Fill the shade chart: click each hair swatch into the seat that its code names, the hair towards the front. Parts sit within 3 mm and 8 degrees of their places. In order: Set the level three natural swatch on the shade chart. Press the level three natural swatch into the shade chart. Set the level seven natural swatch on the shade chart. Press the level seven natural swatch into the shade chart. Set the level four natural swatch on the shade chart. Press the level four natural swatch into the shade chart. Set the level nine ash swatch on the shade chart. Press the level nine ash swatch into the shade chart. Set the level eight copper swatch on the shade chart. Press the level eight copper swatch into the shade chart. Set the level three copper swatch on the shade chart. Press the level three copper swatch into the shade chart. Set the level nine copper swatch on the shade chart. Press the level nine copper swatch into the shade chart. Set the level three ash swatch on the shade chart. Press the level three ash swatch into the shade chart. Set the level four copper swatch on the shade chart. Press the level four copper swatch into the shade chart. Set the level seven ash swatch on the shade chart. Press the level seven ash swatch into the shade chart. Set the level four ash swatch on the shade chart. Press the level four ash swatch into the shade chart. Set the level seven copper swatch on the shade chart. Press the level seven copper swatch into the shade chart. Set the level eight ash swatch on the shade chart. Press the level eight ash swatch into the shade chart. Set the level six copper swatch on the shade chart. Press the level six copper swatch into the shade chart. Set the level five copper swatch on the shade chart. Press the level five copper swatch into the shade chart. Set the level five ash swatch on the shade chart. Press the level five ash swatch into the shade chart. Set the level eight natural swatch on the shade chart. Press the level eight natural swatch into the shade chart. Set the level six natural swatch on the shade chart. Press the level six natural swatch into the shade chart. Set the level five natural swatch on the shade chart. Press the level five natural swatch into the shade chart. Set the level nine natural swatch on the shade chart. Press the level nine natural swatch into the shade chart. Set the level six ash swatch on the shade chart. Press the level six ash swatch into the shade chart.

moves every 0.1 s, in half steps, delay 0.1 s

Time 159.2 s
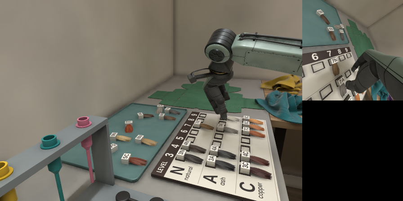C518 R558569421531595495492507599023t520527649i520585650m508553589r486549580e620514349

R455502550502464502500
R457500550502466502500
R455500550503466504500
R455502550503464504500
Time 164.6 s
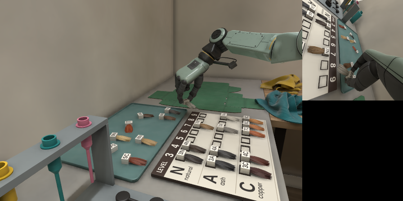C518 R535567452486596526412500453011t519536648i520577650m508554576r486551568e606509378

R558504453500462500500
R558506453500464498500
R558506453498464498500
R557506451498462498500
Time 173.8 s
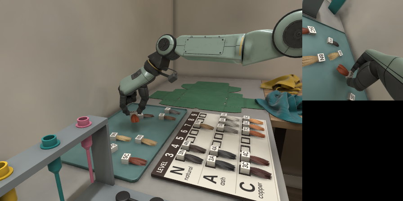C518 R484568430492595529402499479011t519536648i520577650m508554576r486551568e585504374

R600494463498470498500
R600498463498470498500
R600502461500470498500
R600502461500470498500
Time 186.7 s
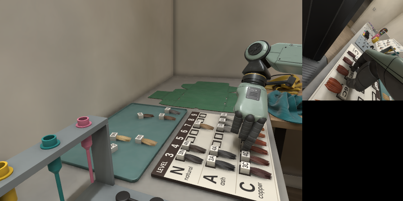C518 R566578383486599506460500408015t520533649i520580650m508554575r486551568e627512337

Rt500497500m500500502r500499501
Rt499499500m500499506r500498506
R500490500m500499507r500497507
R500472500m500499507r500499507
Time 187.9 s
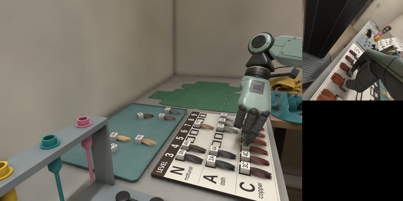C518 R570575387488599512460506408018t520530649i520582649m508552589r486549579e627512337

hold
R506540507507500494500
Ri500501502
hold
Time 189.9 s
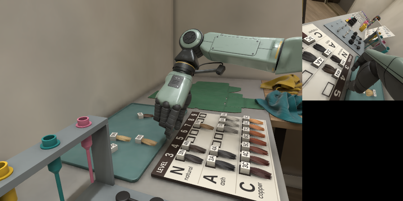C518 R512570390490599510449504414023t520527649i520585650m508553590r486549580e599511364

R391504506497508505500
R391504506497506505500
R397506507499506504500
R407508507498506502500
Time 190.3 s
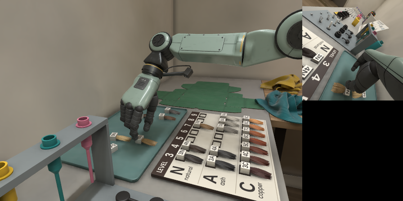C518 R488571392489599510445502417023t520527649i520585650m508553590r486549580e581503372

R420510507498506502500
R442516504499504504500
R464520503499504504500
R484514503
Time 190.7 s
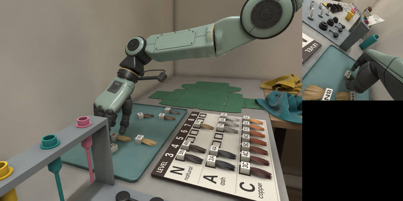C518 R471573392489599509442501419023t520527649i520585650m508553590r486549580e565493378

R496504503
hold
hold
R502506489500498500500
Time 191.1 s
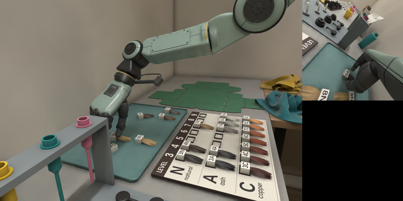C518 R468575393488599509441500419023t520527649i520585650m508553590r486549580e562491379

R502514479
R503522483
R503524493t500502500i500497500
R500516498t500505500i500493500
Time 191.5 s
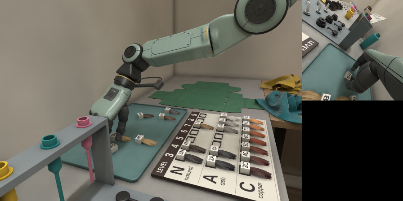C518 R469578390488599509442500419023t520527649i520585650m508553590r486549580e562491377

R500508500t500509500i501490500
Rt500511500i501493500
Rt500504500i501493500
Ri500495498
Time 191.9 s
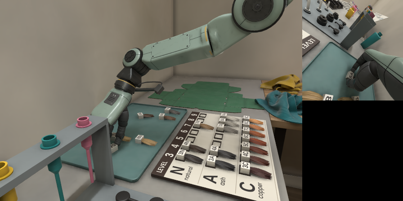C518 R469580390488599509441500419013t520534649i521578651m508553590r486549580e561490378

Rt501507497i502488496m500500497r500500497
R500498500t502515495i503484494m500499496r500500496
R500482500t502517495i502484495
R502464500500502500500m500500496r500500497
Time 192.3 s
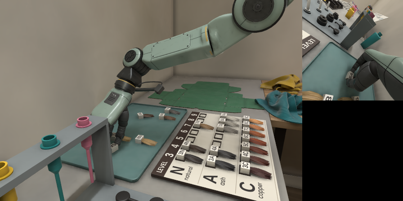C518 R469580390488599509441500419012t519533649i522575650m508553587r486549577e561491378

R504458499500516500500m500500496r500500497
R506462499500530500500m500500496r500500497
R514468499500536500500m500500496r500501497
R522476499500538500500m500500496r500501497
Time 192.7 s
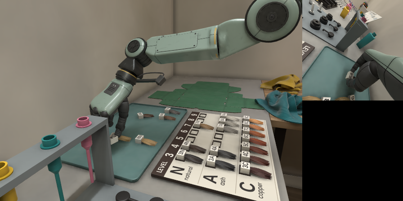C518 R469572390489599510432500426011t519534648i521575650m509552583r486549574e569497374

R529484500500536500500
R533490499500536500500m500500497r500501497
R535494499500536500500
R536496499500536500500m500501498r500501497
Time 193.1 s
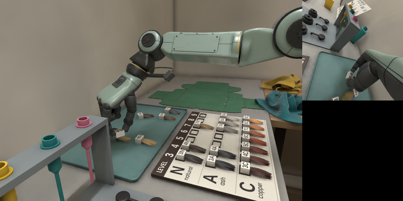C518 R476568390492599512415500448011t519534648i521575650m509552578r486550570e581505367

R537496500500536500500
R537498500502538500500
R535498501502538500500
R535498501500536500500
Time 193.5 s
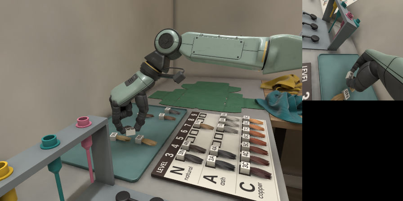C518 R484567390496599514403500474012t519534648i521575650m509553577r486551568e593510361

R537500500500536500500
R537500500500536500500
R535500501500536500500
R535500501502536498500
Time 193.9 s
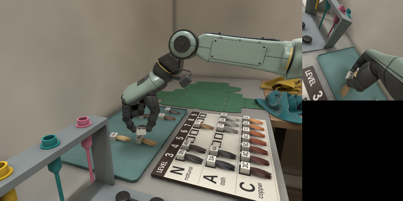C518 R492567390500599514400499502012t519534648i521575650m509553577r486551568e603512356

R536500499502536498500
R535500501500536500500
R535502501500536500500
R537500500500538500500
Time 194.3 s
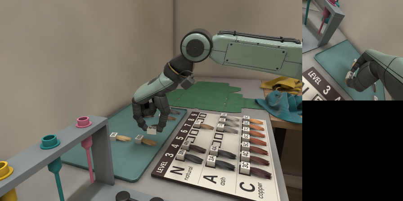C518 R500567390504599514404500530012t519534648i521575650m509553577r486551568e610513352

R537500500500538500500
R535500501500536498500
R535502501502536498500
R535502503502536498500
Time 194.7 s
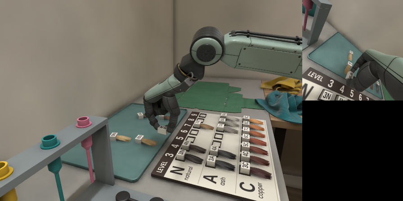C518 R508567390508599512417500555012t519534648i521575650m509553577r486551568e615513351

R537502500500536500500
R537500500500536500500
R535500501500536498500
R535502503500536498500
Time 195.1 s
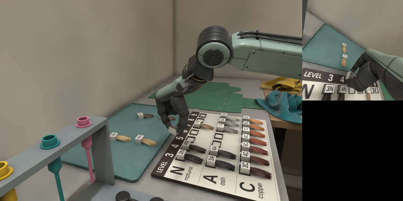C518 R517567390511599510435499576012t519534648i521575650m509553577r486551568e618514350

R535502503500536498500
R535502501500536498500t503517496i502485496m500501499r500501500
R537502500500536498500
R537502500500536498500
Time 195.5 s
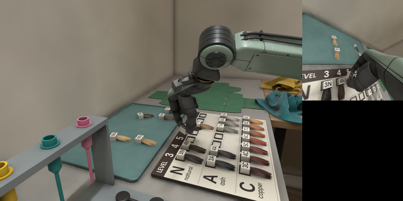C518 R525567391513599506459500591012t520534648i521575650m509554576r486551567e619514350

R537502500500536500500
R535502503500536500500
R537504502500536498500
R537504500500538498500
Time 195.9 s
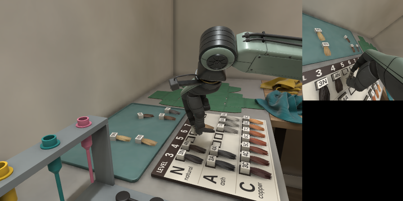C518 R533568391514599502486500599012t520535648i521576650m509554576r486552567e619514350

R535504501500536498500
R535504503500536498500
R535506503500536498500
R535510501500536498500
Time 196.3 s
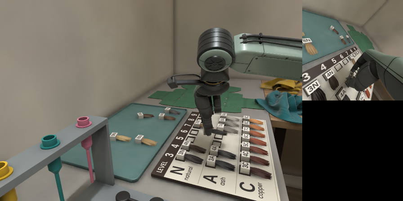C518 R541569391514599498514500599012t520535648i521576650m509554576r486552567e618513350

R529516502500534498500
R521520502500528498500
R511514502500516500500
hold
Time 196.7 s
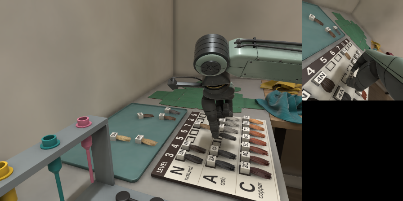C518 R547572391513599494539500592012t520535648i521576650m509554576r486552567e617513350

R502500500
hold
R500502498t501515496
R499512496502498498500
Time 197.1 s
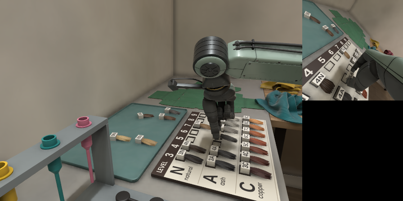C518 R548572391513599494541500591012t520535648i521576650m509554576r486552567e617513350

R501522496502496498500
R501522496
R500518498
R500518500t501513497i502486496
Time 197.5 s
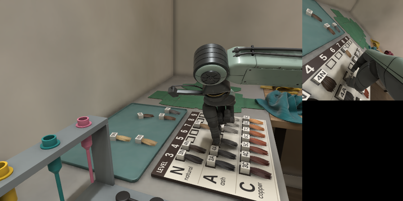C518 R548576391515599495539499592012t520535648i521576650m509554576r486552567e617513350

R500516500t501509497i502490497
R500506500t500503499i500496499
R502500500t500499500i500501500
R502498500
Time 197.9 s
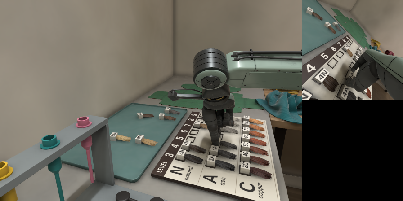C518 R548578391514599495539499592012t520534648i521577650m509554576r486552567e616513350

Rt500499500i500501500
Rt500499500
Rt500497500i499503500
Rt500496500i499504500
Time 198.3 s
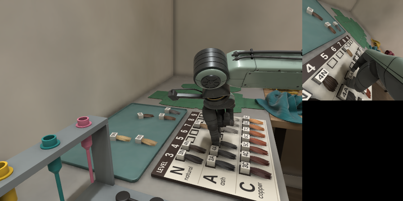C518 R548578391514599495539499592015t520532648i520578650m509554576r486552568e617513350

Rt500497500
Rt500499500m500499506r500498505
R498496500t500501500m500498508r500499506
R500482500m500499506r500498506
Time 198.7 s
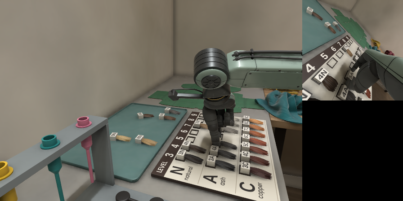C518 R548578391514599495539499592020t520529648i520582650m509554577r486551568e617513350

R499468496498500500500r500499505
R495474478491500504500m499500503r500498505
R492492463485500505500r500499504
R494510471489500504500r500499503
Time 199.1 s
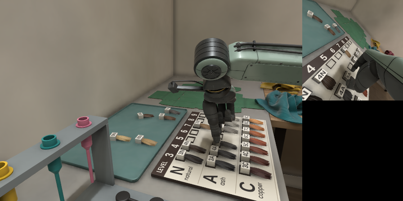C518 R548573388513599492539503592018t520530648i520583650m508553583r487549576e617513350

R495522487m500500503r500500502
R497532495
R498546492m500500503
R498546490m500500503
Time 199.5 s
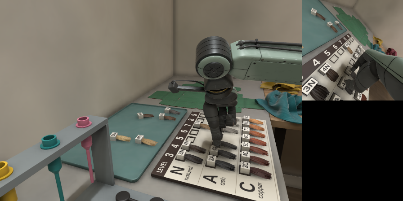C518 R547574385511599489540506592019t520530648i520584650m508552587r486548579e617513350

Ri501498500
R499544494i501496500
hold
Ri501495501
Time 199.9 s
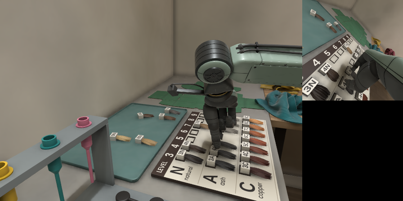C518 R547575384512599492540503592019t520530648i520585649m508552590r486548579e616513350

hold
R500526498i501494502
R501502504t500497500i501497502
R495484507
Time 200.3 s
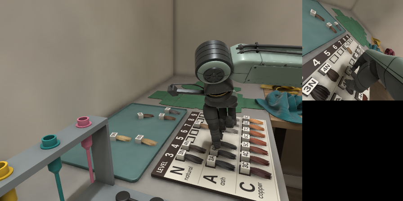C518 R547575384512599492540503592019t520530648i520585650m508552590r486548579e616514350

R485474507495498505500i500498500
R464474512500498510500i499502499
R438484517504498511500i499503499
R419492521506500511500
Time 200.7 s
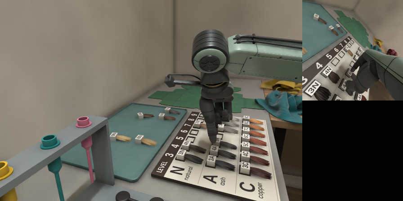C518 R542570386508599489538507592021t520528648i520582651m508552590r486548579e615514350

R407498526508500511500
R405502526509498512500
R407502526509498512500
R409502525511500514500
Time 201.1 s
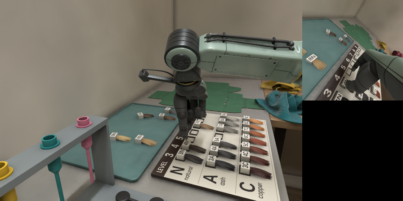C518 R523570392501600494537505593022t520527648i520585650m508552590r486548579e600512352

R409504525511500514500
R411508523509500512500
R417512522509500512500
R436518517506498511500
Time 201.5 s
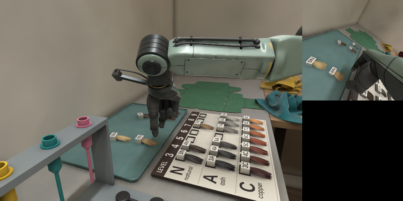C518 R502571397492600501537502593022t520527648i520585650m508552590r486548579e585507354

R459524511506498507500
R481520506503500505500
R492508502
hold
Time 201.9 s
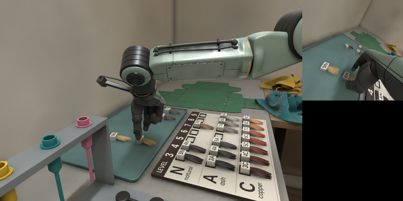C518 R492575400487599505536500593022t520527648i520585650m508552590r486548579e576504356

hold
R500502500
R495508505500496500500
R488514513502494500500
R490522510
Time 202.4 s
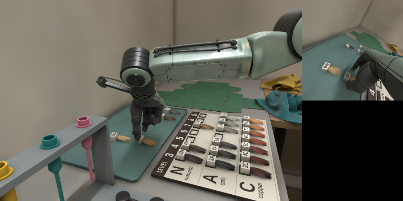C518 R491576401486599505535500594022t520527648i520585650m508552590r486548579e576504356

R495524505t500501500i500498500
R498518502t500505500i501495500
Rt500508500i501492500
Rt500511500i501490500
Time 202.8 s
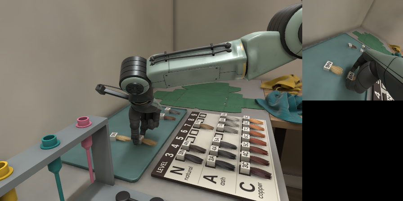C518 R489580402486599506534499594020t520529648i520583650m508552590r486548579e573502356

R502500500t500501500i500498500
Rt500505499i500494498m500500498r500500498
Rt501511497i502488496m500499496r500500496
R500498498t501515496i502485496
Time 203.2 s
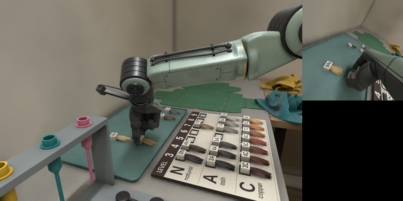C518 R489580402486599506534499594013t520533649i521578650m508552589r486548579e573502356

R500480498m500500496r500500496
R502460502t502516496i502485496m500500496r500500497
R521446512m500500496r500500497
R539442522500502500500m500500496r500501497
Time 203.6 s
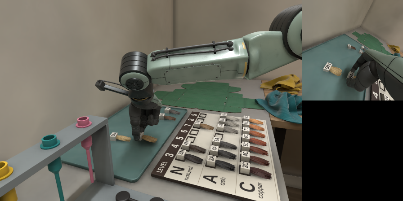C518 R489576402486599506534499594010t519535648i521576650m508552584r487549574e575503356

R565460536500504500500
R584480548m500500496r500501497
R591494553500504500500
R593500552m500501497r500501497
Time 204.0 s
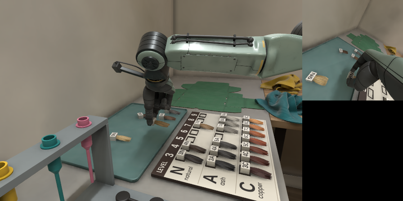C518 R502567410486599506535500594010t519535648i521576650m508552580r486550571e588508357

R593502552500504498500
R591502553
R591504553502504500500m500501498r500501499
R590508551
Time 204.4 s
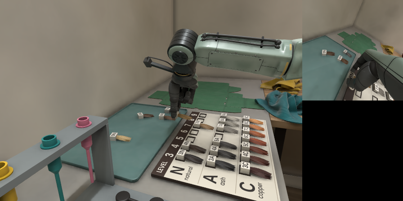C518 R523567421486599505537501593011t519535648i521576650m508553577r486551568e603512356

R586510548502504500500
R576514543502504500500
R556522531
R535526519502502500500
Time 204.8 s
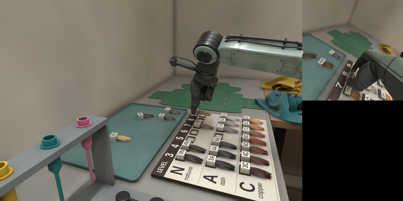C518 R541569432486599506540501592011t519535648i521576650m508554575r486551567e614513353

R514516509
hold
R500500500
hold
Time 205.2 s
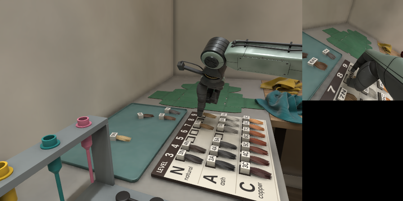C518 R546573435486599506540500592011t519535648i521576650m508554575r486551567e616513352

R500502500
R498512498500502498500
R498522498500504498500
R498522500
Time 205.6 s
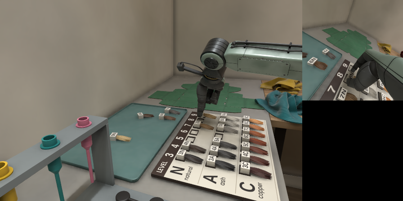C518 R546574434486599507541500591011t519535648i521576650m508554575r486551567e616513352

R498518500
R500518498
R500516498t502512497i502489497
R500506500t501504499i501496499
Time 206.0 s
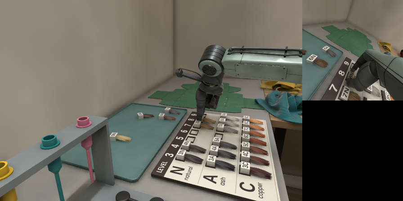C518 R546578434487599507542499591011t519535648i521576650m508554575r486551567e615513353

R500502500t500499500i500501500
R500502500t500499500
Rt500499500i500501500
Rt500499500i500501500
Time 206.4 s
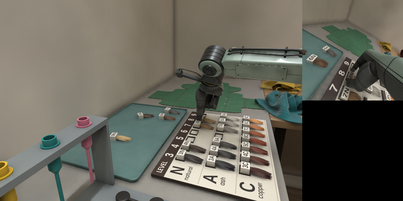C518 R546578434487599507542499591014t519533648i521578650m508554575r486551567e615513353

Rt500497500i499503500
Rt500496500
Rt500498500m500500501r500499501
Ri500501500m500499507r500498506
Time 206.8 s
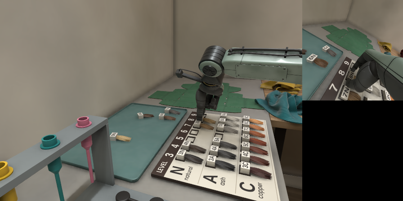C518 R546578434487599507542500591017t519531648i520581650m508554575r486551567e615513353

R500496500
R500480500m500499506r500499505
R499466496498500500500m500500505r500499504
R498474480489500504500m500500505r500499505
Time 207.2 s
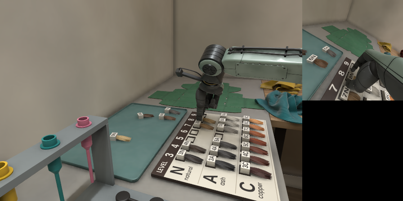C518 R546577434487599507542499591018t519530648i520582650m508552582r486549573e615513352

R495492464481500508500m500500505
R494510471485500507500r500500503
R497524486m499500503r500500502
R498538492
